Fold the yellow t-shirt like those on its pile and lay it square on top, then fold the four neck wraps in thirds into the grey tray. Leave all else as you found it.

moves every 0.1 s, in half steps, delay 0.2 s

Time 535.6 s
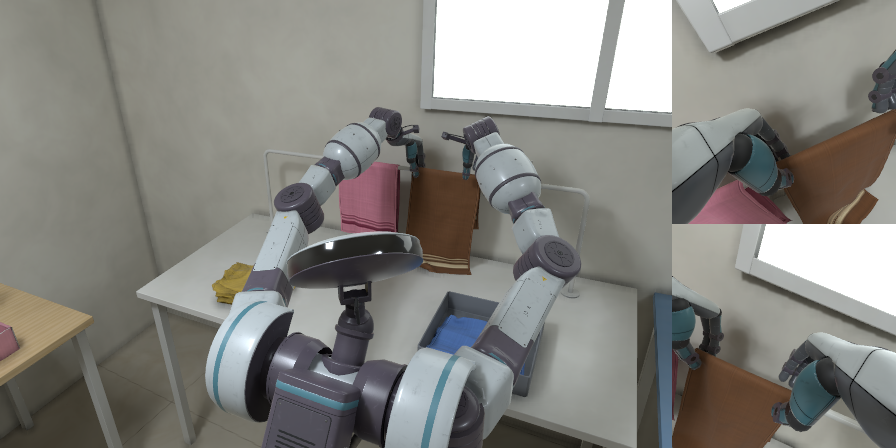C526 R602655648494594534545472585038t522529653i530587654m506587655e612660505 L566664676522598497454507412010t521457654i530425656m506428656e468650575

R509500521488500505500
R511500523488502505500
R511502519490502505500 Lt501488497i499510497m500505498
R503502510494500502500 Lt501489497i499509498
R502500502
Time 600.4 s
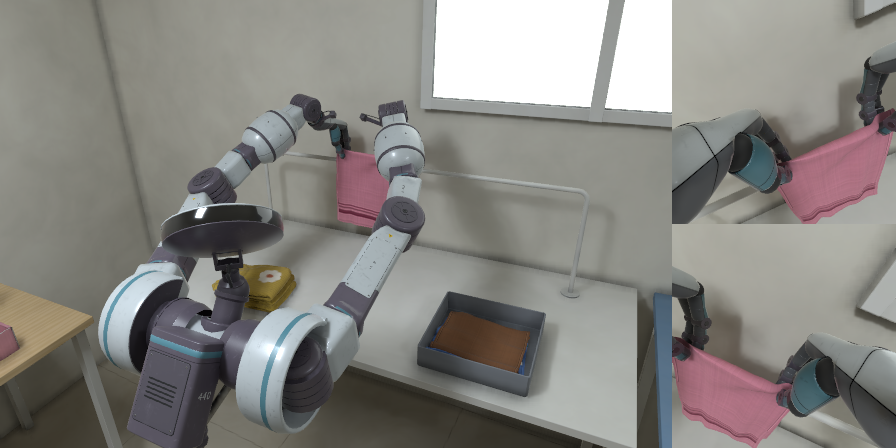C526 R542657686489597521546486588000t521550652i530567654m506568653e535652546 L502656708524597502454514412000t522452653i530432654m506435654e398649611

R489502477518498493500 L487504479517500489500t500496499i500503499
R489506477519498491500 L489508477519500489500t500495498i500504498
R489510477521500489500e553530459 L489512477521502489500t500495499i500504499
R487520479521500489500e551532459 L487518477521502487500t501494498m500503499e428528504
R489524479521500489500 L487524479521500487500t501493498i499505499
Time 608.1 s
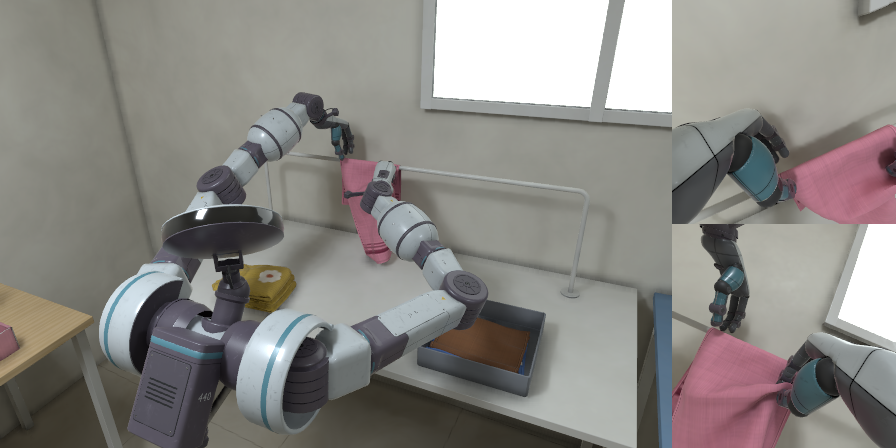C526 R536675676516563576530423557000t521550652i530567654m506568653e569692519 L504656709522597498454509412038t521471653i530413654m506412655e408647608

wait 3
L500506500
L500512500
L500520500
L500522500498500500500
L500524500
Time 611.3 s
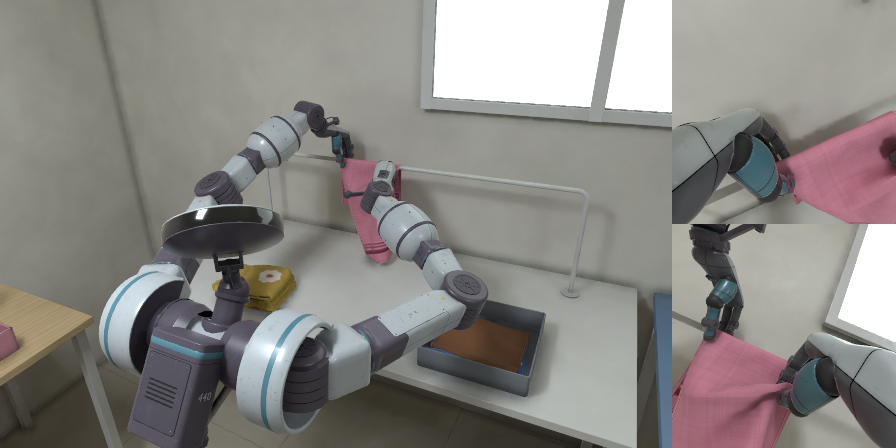C526 R536675676516563576530423557000t521550652i530567654m506568653e569692519 L503664709521598496454507412022t521464653i530420654m506423655e405651610

Lt500496500i500505500m500506499
Lt500496500i500505500m500507499
Lt500495500i500506500m500507499
Lt500495500i500507500m501505499
Lt500498499i500504499
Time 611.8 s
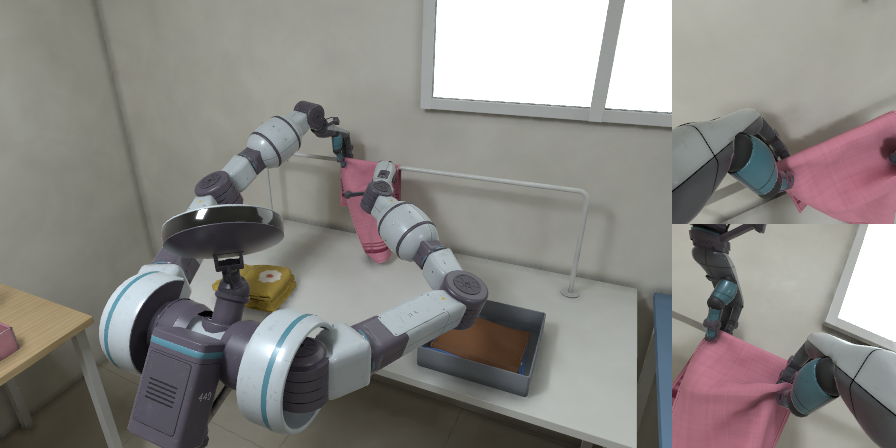C526 R536676676516563576530424557000t521550652i530567654m506568653e569692519 L503664709521598496454507412012t522459653i530425655m505429656e405651610

Lt500493498i500508497m501507497
Lt501488497i500510497m500508497
Lt501486496i500512496m500509496
hold
hold
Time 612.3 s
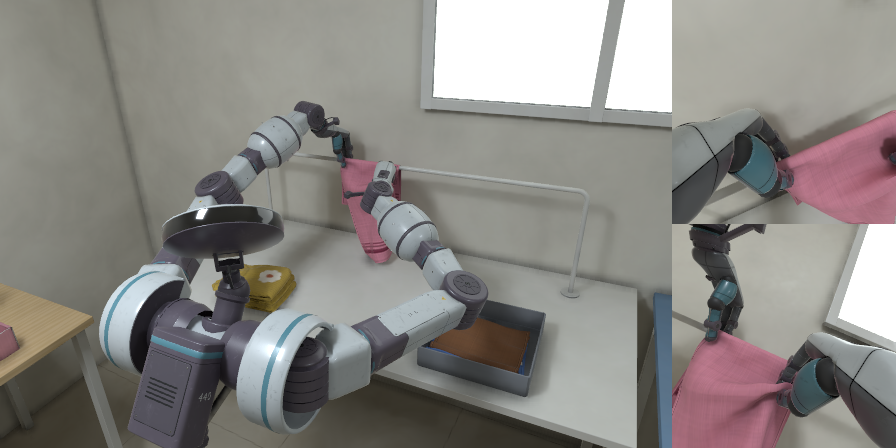C526 R536676676516563576530424557000t521550652i530567654m506568653e569692519 L503665710521598496454506412009t521458654i530426656m506431656e405651610

hold
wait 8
R498500496t502507498i499495498
R498502492t501498500i499502500m500505501
R500504492t501486501i500514501m500514501
R500502492t501480501i500519501m500517501
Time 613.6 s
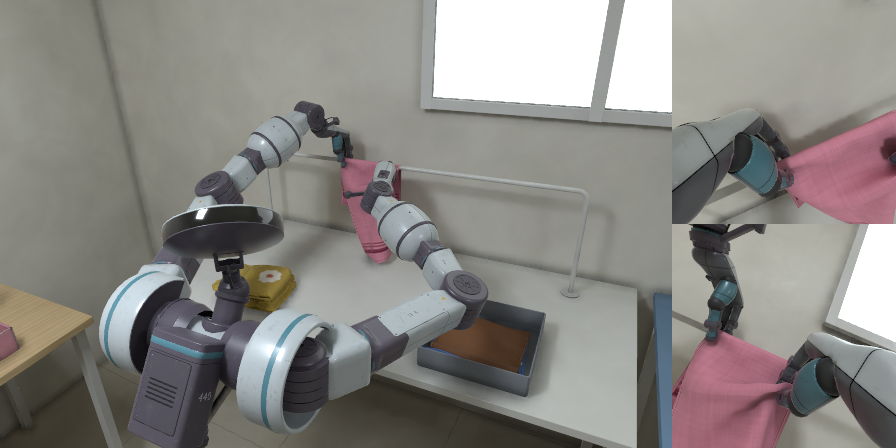C526 R536676676516563576530424557000t521550652i530567654m506568653e569692519 L503665710521598496454506411008t522458653i530427656m505432656e405651610

R500502492t500482500i500516500m500514500
R498500492t500490500
R498500494i500503500
R498500494
hold
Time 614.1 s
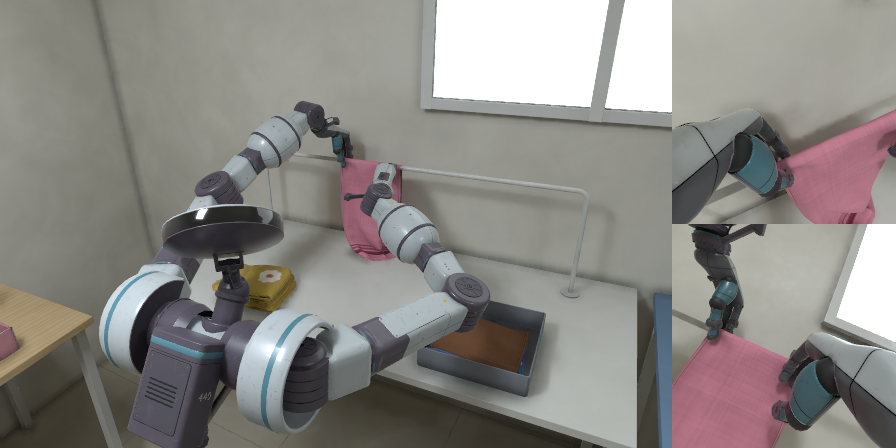C526 R536677674516563576530423557036t521530653i530586654m505586654e570693517 L503665710521598496454506411008t522458653i530427655m505432656e405652610

R500498496
R500494496494500502500
R498488498488500505500e502466502
R498478498488500507500e500458508 Le494494500
R498474498486500507500
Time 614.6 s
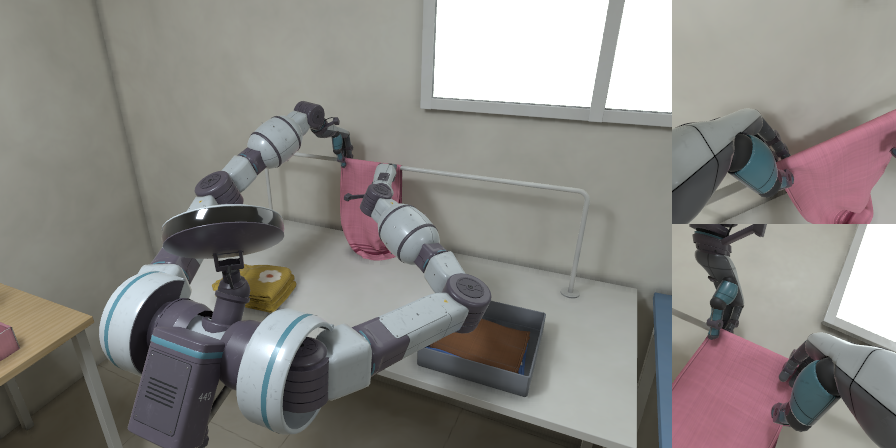C526 R536677673516564575531425558038t521528653i530587655m505587654e570692517 L503665710521598496454506411008t522458653i530427655m505432656e405652610

R498470498486500507500
R500466498486500507500
R500468498486500507500
R500466500486500507500
R500470502485500509500e487458515
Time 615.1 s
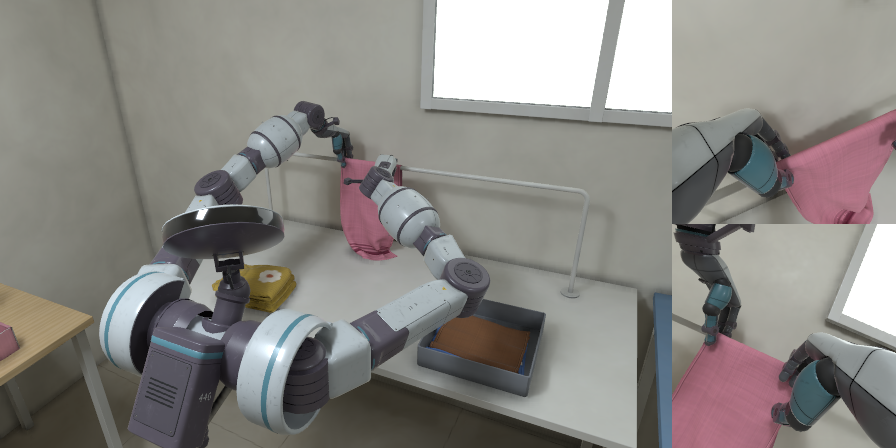C526 R536671673512574566535435567038t521528653i530587655m505587654e569682519 L503665710521598496454506411008t522458653i530427655m505432656e405651610

R502468504483500509500e485454513
R506468508481500509500
R507464512481500509500
R509466517481500509500
R511468521483500509500
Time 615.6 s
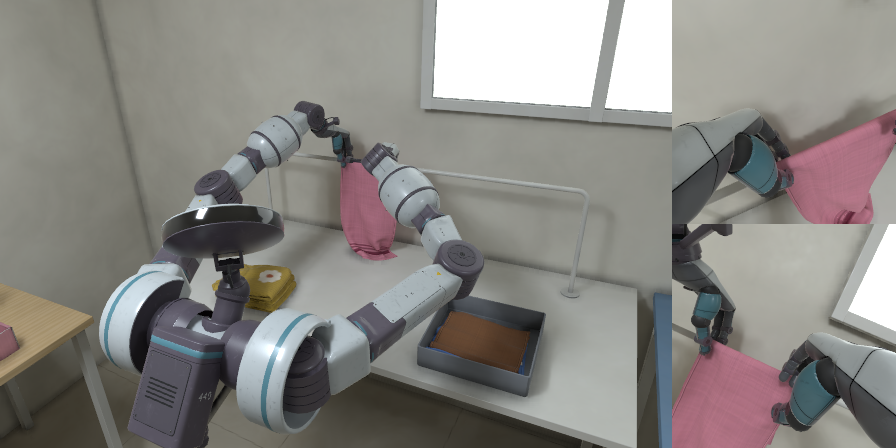C526 R536663674505584554540449576038t521528653i530587655m505587654e565671523 L503665710521598496454506411008t522458653i530427655m505432656e405650610

R511472521483502511500
R511478521481502509500
R511486521483500509500 Lm501507497
R511494521486500507500
R513496519486500507500
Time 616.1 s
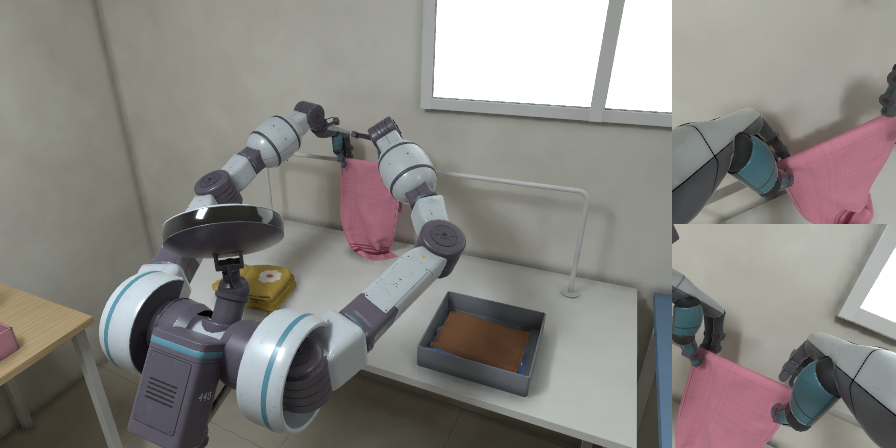C526 R539656679497592538544467583038t521528653i530587655m505587654e555661533 L503665710521598496454506411008t522458653i530427655m505432656e405651610

R511496519488500507500
R511498521488502505500
R511500523488502505500
R511500525488500505500
R511502521488500505500
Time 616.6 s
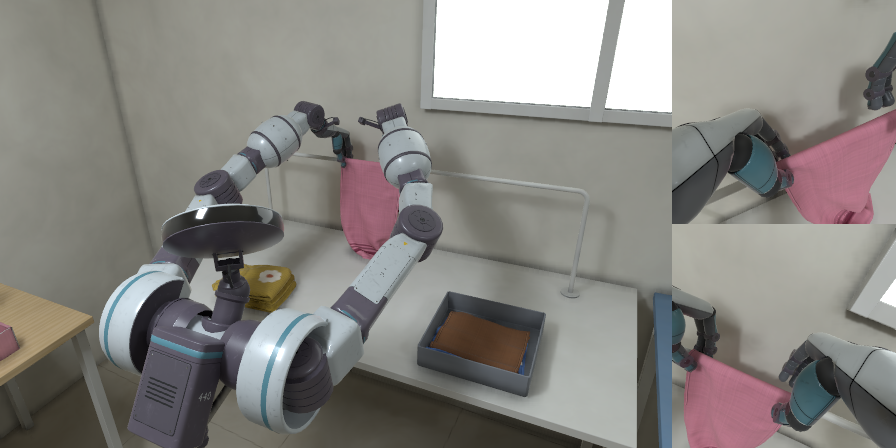C526 R542655684490596525546482587038t521528653i530587655m505587654e541654542 L503665710521598496454506411008t522458653i530427655m506432656e405651610

R505500510
hold
hold
hold
hold
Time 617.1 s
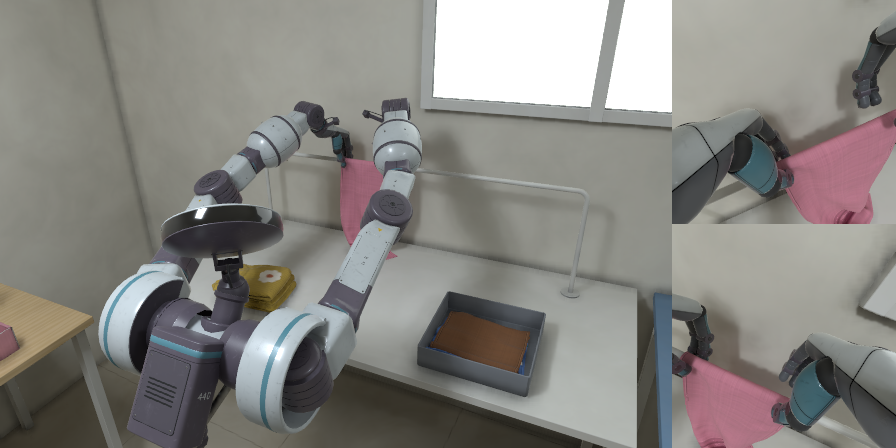C526 R543656688485597517546491588038t521528653i530587655m505587654e526648549 L503665710521598496454506411008t522458653i531427655m506432656e405651610

hold
R498498500
R498496498
hold
hold
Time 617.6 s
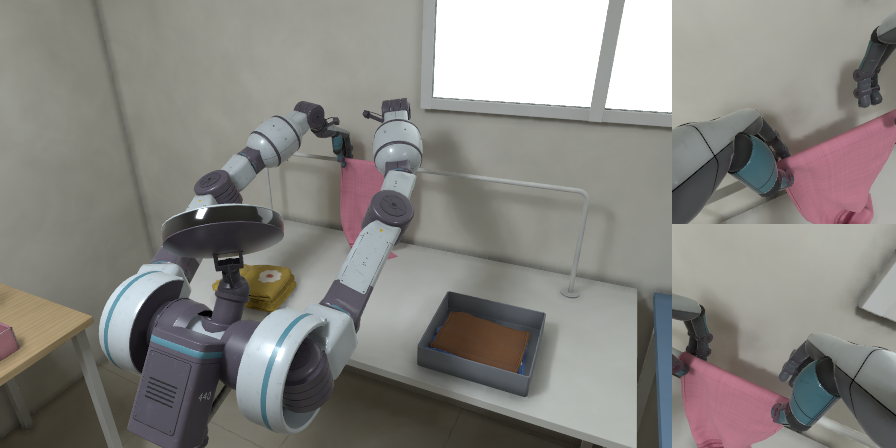C526 R544656688486597517546491588038t521528653i530587655m505587654e526648549 L503665710521598496454506411008t522458653i530427655m506432656e405651610

hold
R498506500
R498514500
R500520498
R502522498
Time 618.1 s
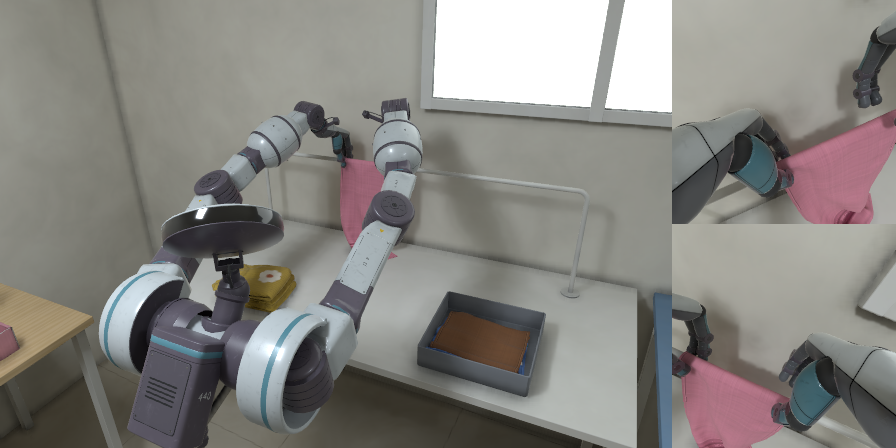C526 R543657688486597517546491588038t521528653i530587655m505587654e527648549 L503665710521598496454506411008t522458653i531427656m506432656e405651610

R502524498502500500500
R500524498
R500520496
R500516498e515508491
hold
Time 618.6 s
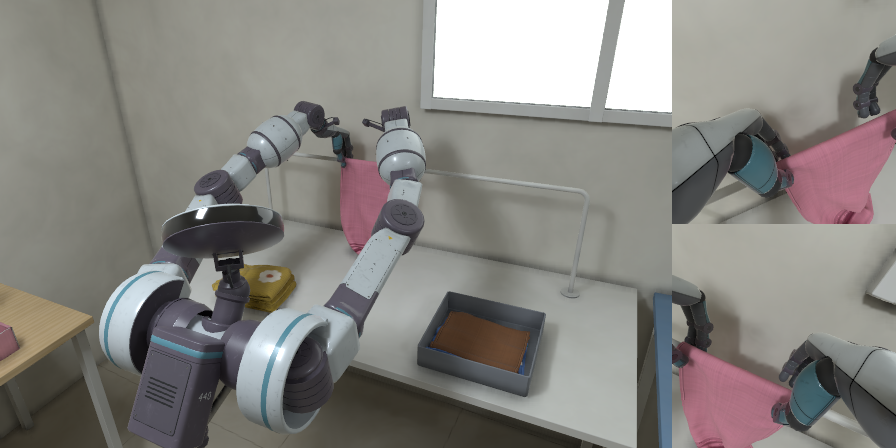C526 R543663688486597518546490588038t521528653i530587655m505587654e532654548 L503665710521598496454506411008t522458653i530427655m506432656e405651610

hold
R498500498
R500500498500500498500
hold
hold
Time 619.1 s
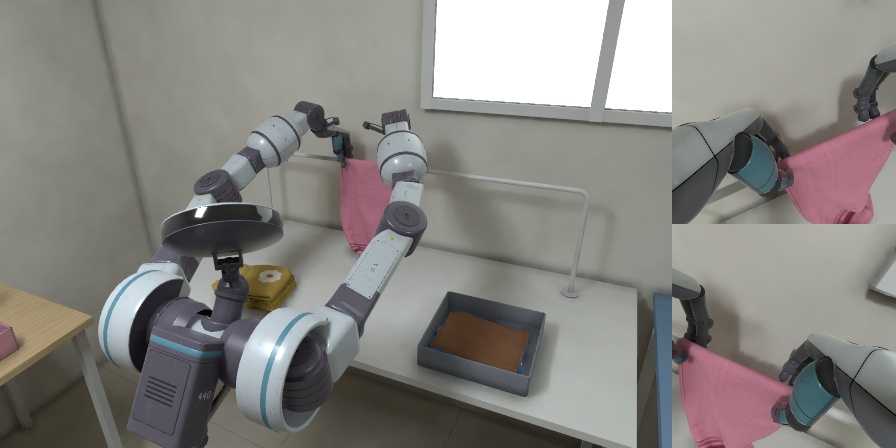C526 R543665688486597518546490588038t521528653i530587655m505587654e534655547 L503665710521598496454506411008t522458653i530427655m506432656e405650610

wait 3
R500498498
hold
hold
Rt500505500i500496500m500497500
Rt500506500i500494500m500496500
Rt500506500i500494500m500496500
Rt500505500i500494500m500496500
Rt500504500i500494500m500496500
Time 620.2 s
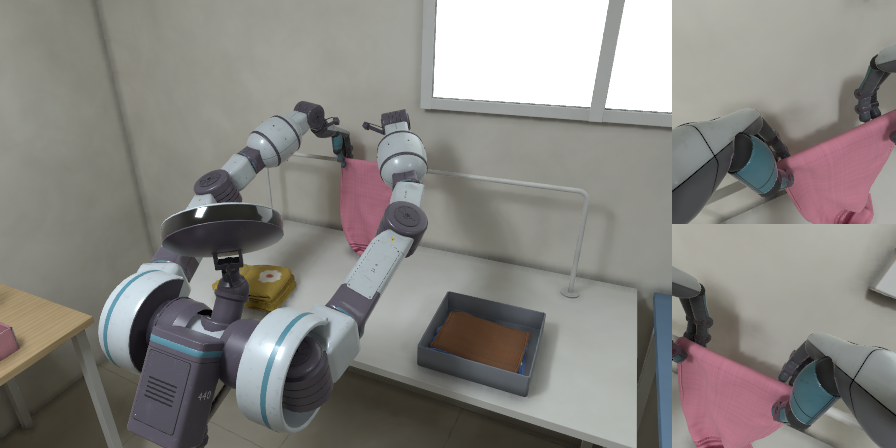C526 R544665688487597518546490588034t522531653i530585655m505586654e535655546 L503665710521598496454506411008t522458653i530427655m506432656e404650610

Rt500504500i500494500m500496500
Rt500504500i500494500m500496500
Rt500504500i500494500m500496500
Rt499504500i500492499m500496500
Rt499505500i500496499m500495500
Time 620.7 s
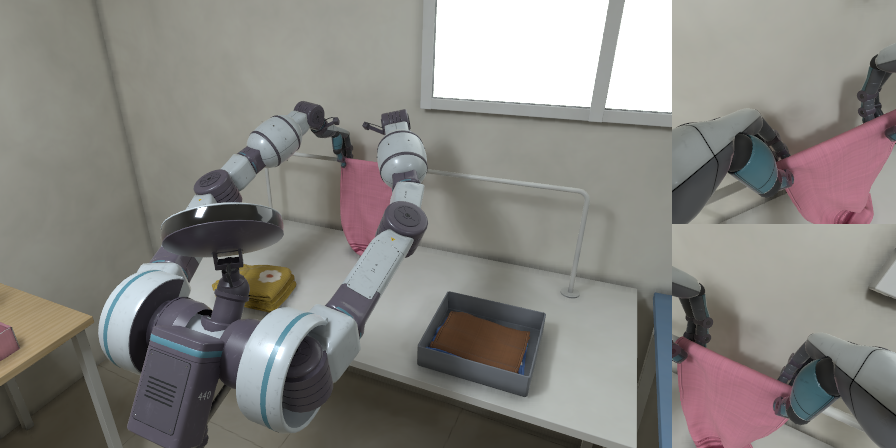C526 R544665688487597518546490588019t522538653i530576655m506579654e535655546 L503665710521598496454506411008t522458653i530427655m506432656e404650610

Rt500504500m500495500
Rt500502499m500494499
Rt500506498i500493498m500498499
Rt500509498i500490498m501498499
Rt501512497i500488497m501498499
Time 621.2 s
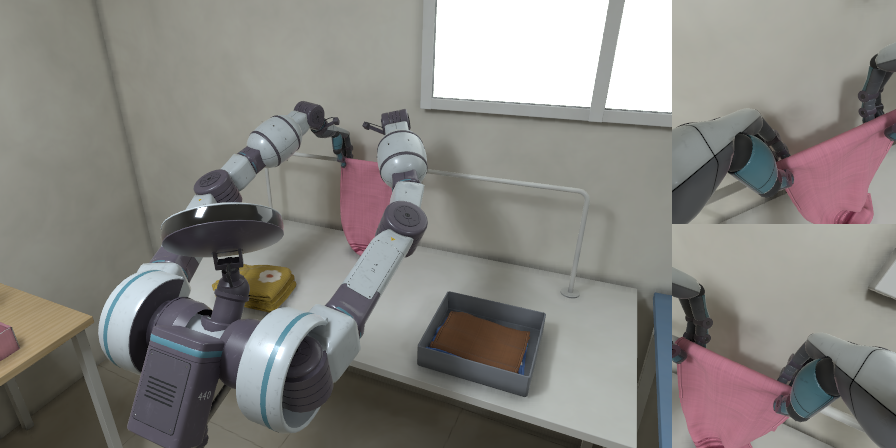C526 R544665688487597518546490588014t521540654i530575656m505574655e535655547 L503665710521598496454506411008t522458653i530427655m506432656e404650610

Rt501513496m500497498
Rt501512497i499488496
hold
Rt501512497
hold
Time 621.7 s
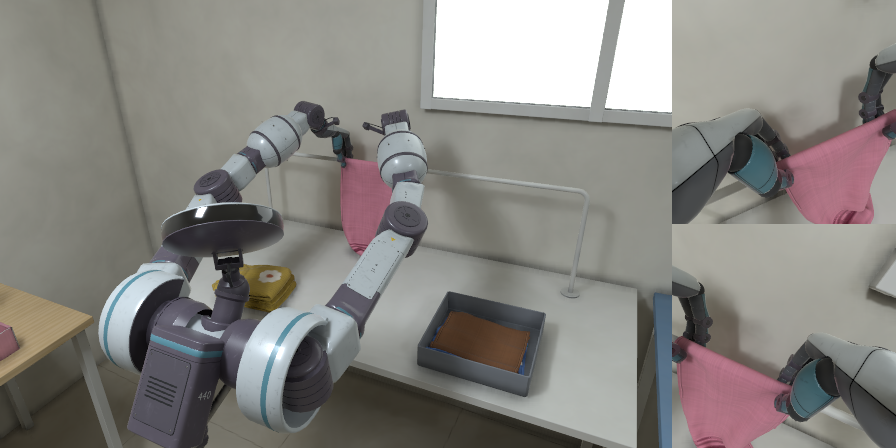C526 R544665688487597518546490588011t521542653i530574656m506574654e535655546 L503665710521598496454506411008t522458653i530427655m506432656e404650610

hold
hold
hold
hold
hold
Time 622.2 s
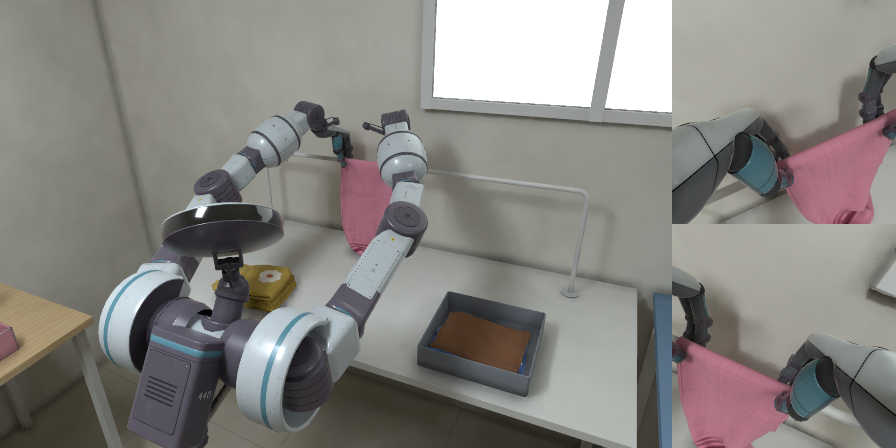C526 R544665688487597518546490588011t521542653i530574656m505574654e535655547 L503665710521598496454506411008t522458653i530427655m506432656e404650610

hold
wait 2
R500494498 L498494498
R500490498 L498492498
L500490498
R498488496 L498486496
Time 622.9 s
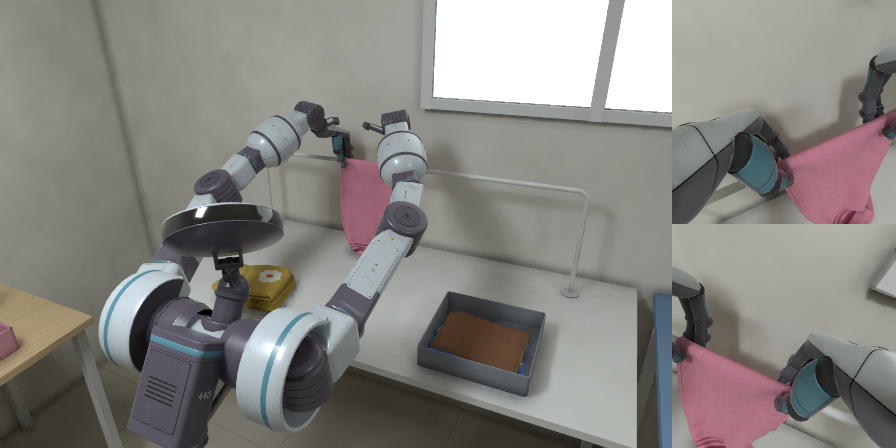C526 R544665688487597518546490588011t521542654i530574656m505574654e535655547 L503665710521598496454506411008t522458653i530427655m506432656e405650610

R498486496 L498484496
R498484496
R498482496 L498482496i499510497
R498482494m501497499 L498480496
R498484494
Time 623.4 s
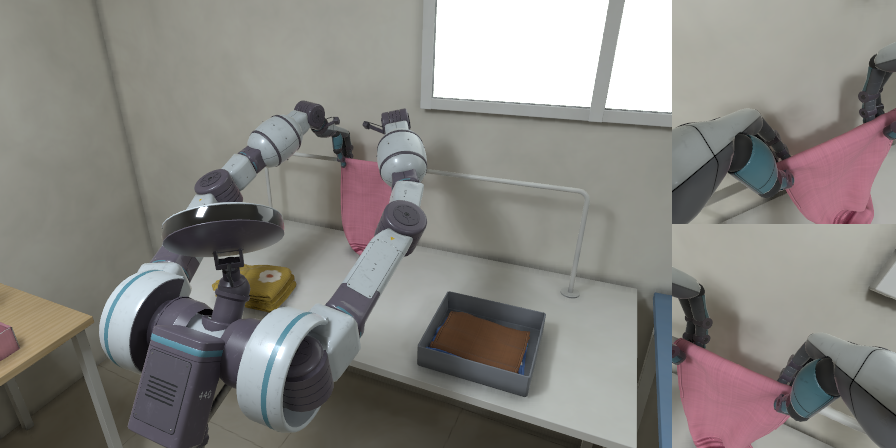C526 R544664688487597518547490588012t521540654i530573656m505573654e534654547 L504665710521598496454506411009t521459654i530428655m506432656e405650610

R498488494 L496480494
R498490494 L496480494
hold
R498494496 L498482496
hold
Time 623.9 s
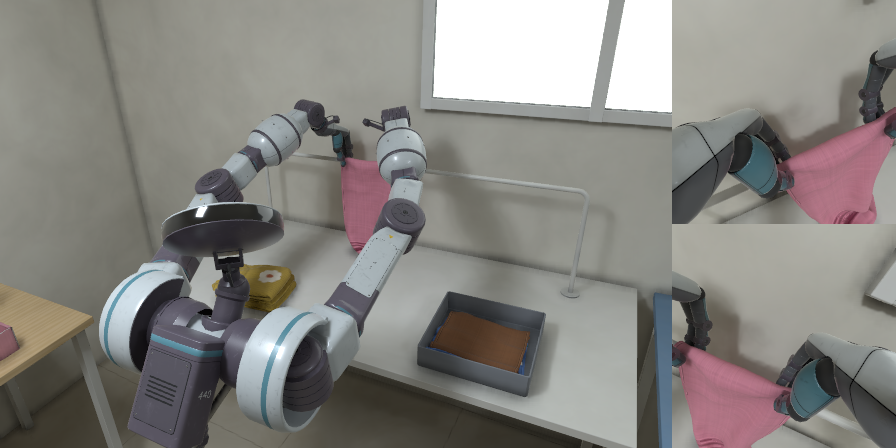C526 R544662688487597519546490588013t521540654i530573656m506574654e533653547 L504663710521598496454506412012t521461654i530427656m506430657e405649609

R498496496 L496484494
R500498496
Rt501511497i500492497 L498490496
R500502498t500507498i500495499m500498500
L500506498t500491498i500505498
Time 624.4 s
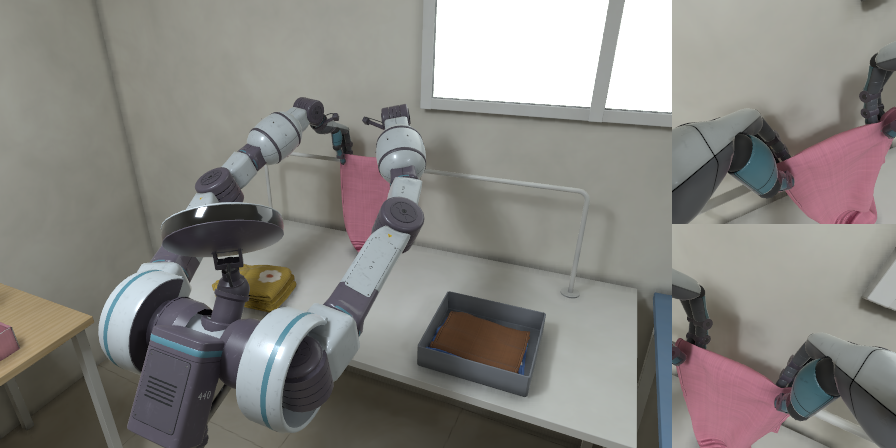C526 R544660688487597519546489588008t521543654i530570655m506573654e532652547 L503661710522598496454507412014t521461654i530427656m505426659e406648609

R502506502t500503499i500497499 Lt500497500i500501500m500510496
Rt500504499i500496499
R500504500t500506498i500496498m500498499 L500510500t500497499
R500502500t501507498i500495498m500497499 Li500503499m501510496
Rt501507498 L498510500498500500500
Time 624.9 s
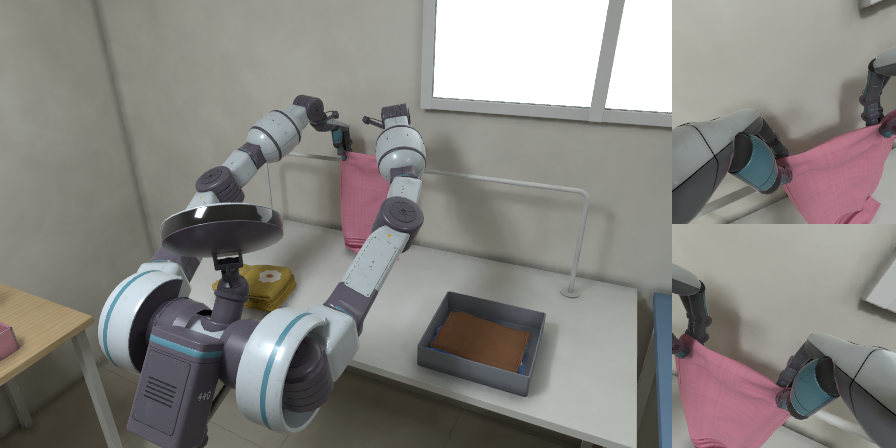C526 R544660687487597519546489588001t522548652i530567654m506572654e532652547 L503659709522598497454508412001t522452653i530432654m505428657e407647608

hold
R500500500 L498508498
hold
R502498500 L500508498
Lt500496499
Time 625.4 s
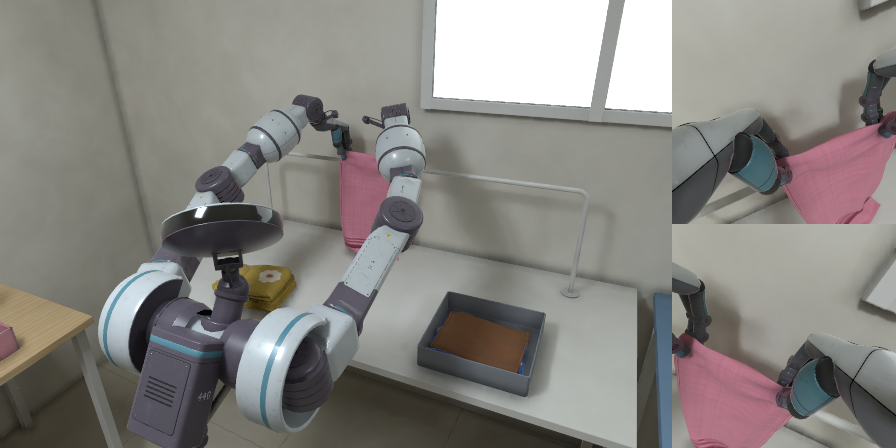C526 R543660688487597519546489588000t522549652i530566654m506572654e532652547 L503658709522597497453508412000t522452652i530433654m505430657e407647608

R500498500 L498508500t501495499i500503499
R498498500 L498508500t501494498m501508496
Lt501493498i500504499m501508497
R500496500 L500508498t501492498i500505498m501508497
R500496500 L500506498
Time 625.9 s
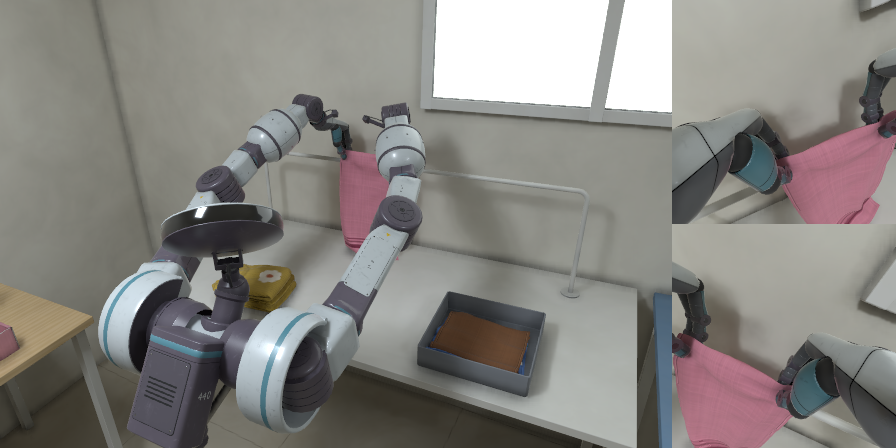C526 R544659688487597518546490588000t522549652i530566654m506571654e531651548 L503658710522597497453508412000t522452652i530433654m506432656e407647608

hold
R500498498 L498508498t500496499i499504499
R500496498 L498508498t500498499i499503499m500505498
L498506500
R498496500 Lt500497499
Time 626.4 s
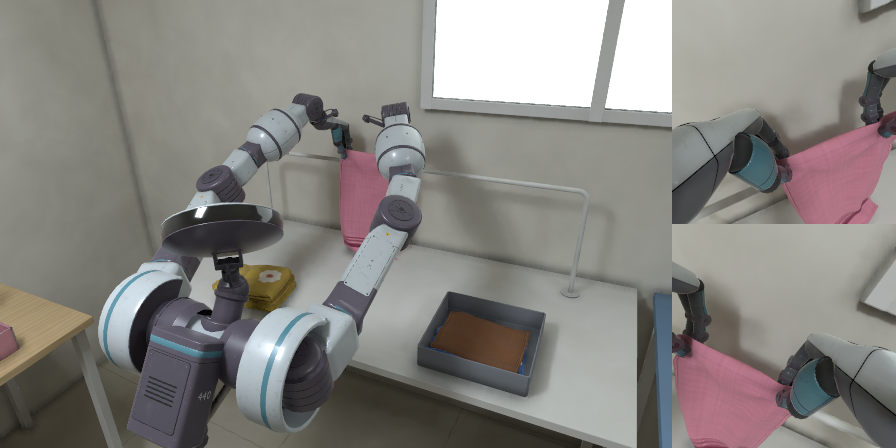C526 R544659688487597518546490588000t522549652i530566654m506571654e531651548 L503657709522597497453508412000t522451653i530432654m506434656e407646608

Ri499494498 L498506498i500503499
R500498500 L498506500
R500498500t501507498 Lt501495499i500504499m500504499
Rm500499500 L500504500t501494498m500503499
R500498502 Lt501493498i500505498
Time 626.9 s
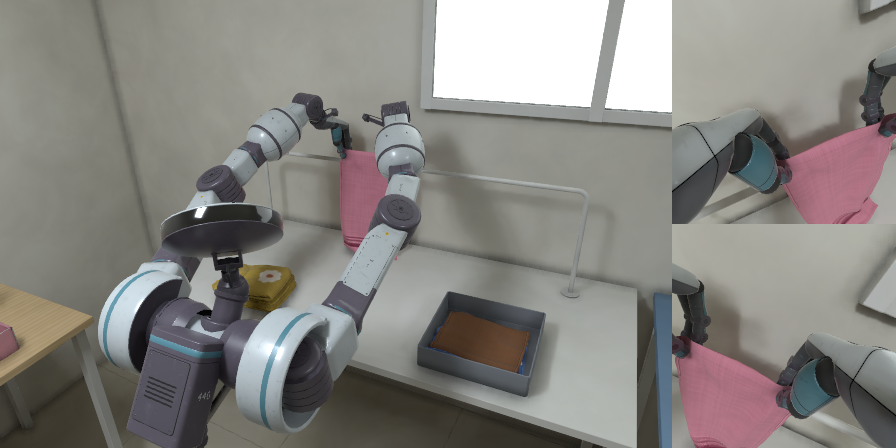C526 R544658687487597518546490588000t521549652i530566654m506570653e531650548 L503657709522597496453507412000t521451653i530433654m506437654e408646608

R500498502 L500504502t501492498i500506498m500503499
R500496500 L500502502t500494498i500504498m500502499
R500496500 L500500500t500493498i500505498
L500498500t500496499i500503499
R500498500 L500498500t500497499
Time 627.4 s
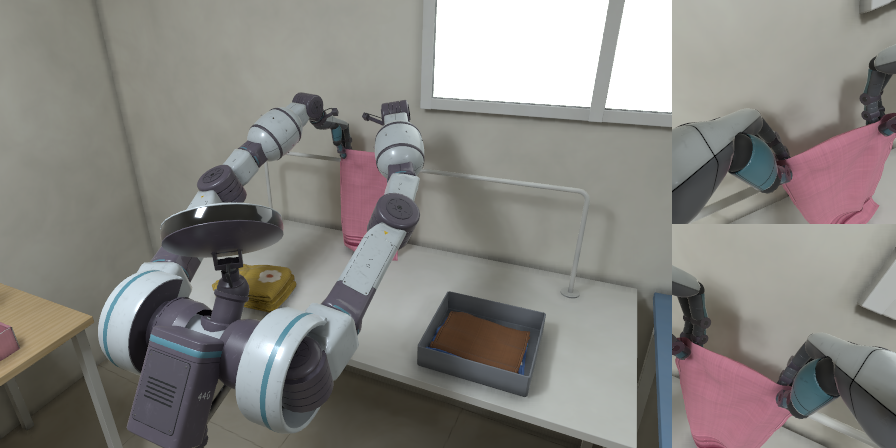C526 R544657688487597518546490588000t521549652i529566654m506569653e530650548 L503657709522597496454507412000t522451653i530433654m506438654e409646608

hold
R500500500
hold
hold
hold
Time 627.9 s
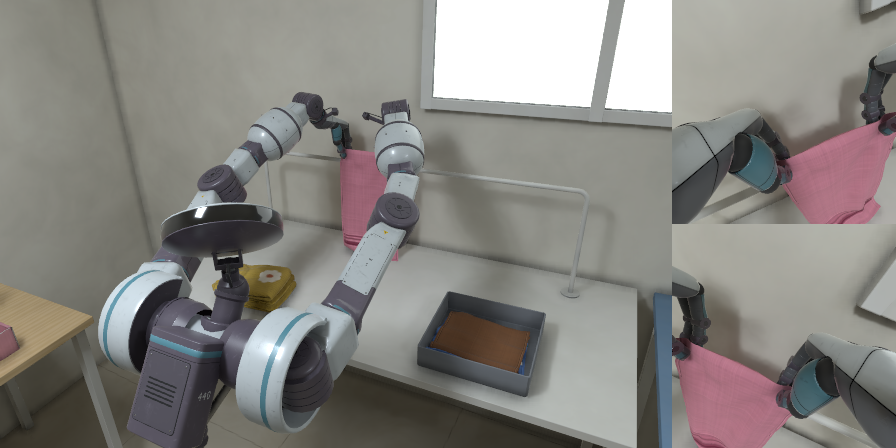C526 R544657688487597518546490588000t521549652i529566654m506569653e529649548 L503656709522597496454507412000t522451653i530433654m506438654e409646607

hold
R500502502
hold
hold
hold
hold
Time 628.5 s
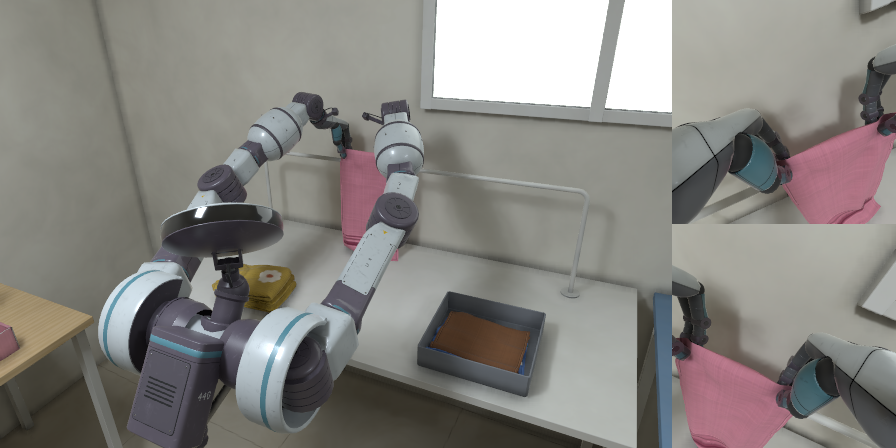C526 R544657688487597518546490588000t521549652i529566654m506569653e529649548 L503656709522598496454507412000t522451653i530433654m506438654e409646607

hold
hold
hold
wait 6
R500496498 L500496500502500500500
R500490498502500500500 L498490498
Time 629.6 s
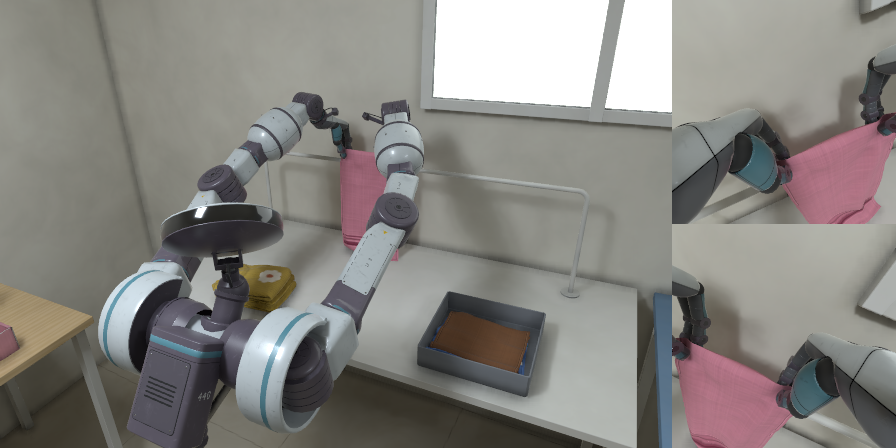C526 R544657688487597518546490588000t521549652i529566654m506569653e529649548 L503656709522598496454507412000t522451653i530433654m506438654e409646607

R498484498 L498484496502500500500
R496480496502500498500 L498480496504500498500
R494476494 L496478494504500498500
R496474494502500498500 L494476494504500498500
R494470492504500496500 L496472492506500498500
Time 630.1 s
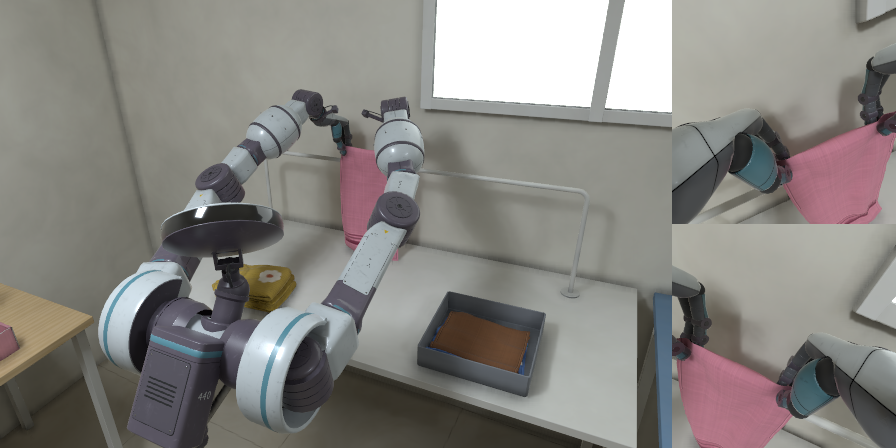C526 R543653687488597520546488588000t521549652i529566654m506569653e530648548 L503653709522597499454510412000t522451653i530433654m506438654e407645608

R497468490 L495470490506500498500
R495466488504500496500 L493466486506500496500
R493464486504500496500 L491462483506500496500e468486502
R491464481504500496500 L489460481506500496500e466482500
R489460479504500498500e519484481 L489460479506500498500
